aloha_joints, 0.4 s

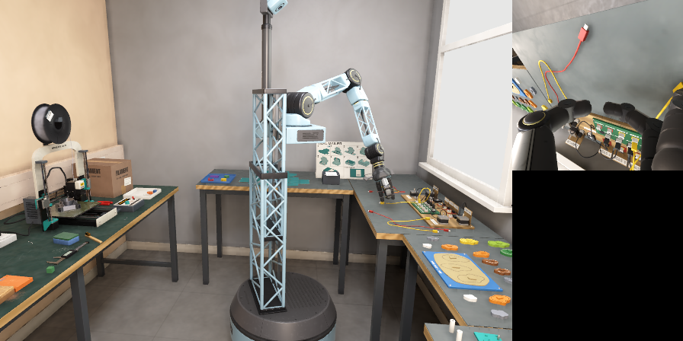R joints -36 70 -32 121 -5 -2 -36, 571 -94 74, 11 -49 -86, 47 79 -39, 18, tips 0 -22 158, 30 125 157, 0 19 160, -30 123 158. Torso joints 738. Base. Camera -506 -1774 635, 19 96 -21, 98 -19 0
[-0.626, 1.226, -0.564, 2.109, -0.089, -0.038, -0.636, 0.12, 0.000, -0.022, 0.158, 0.030, 0.125, 0.157, 0.000, 0.019, 0.160, -0.030, 0.123, 0.158, 0.738, 0.000, 0.000, 0.000]

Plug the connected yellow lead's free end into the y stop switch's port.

[-0.625, 1.239, -0.566, 2.111, -0.088, -0.049, -0.635, 0.12, 0.000, -0.022, 0.158, 0.030, 0.123, 0.158, 0.000, 0.019, 0.160, -0.030, 0.125, 0.157, 0.737, 0.000, 0.000, 0.000]
